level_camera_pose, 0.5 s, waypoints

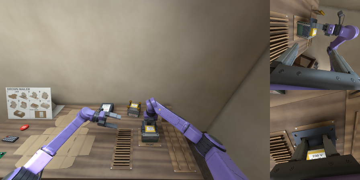R 111 623 451, 0 100 0, 100 0 -1, 46. L -121 527 400, 94 34 -1, 34 -94 0, 94. Base. Camera 1565, 0 56 83, 100 0 0
R528656363500600500600500499046 L470632350594534499534406500094 B500500500

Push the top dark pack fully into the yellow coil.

R528653365500600500600500499046
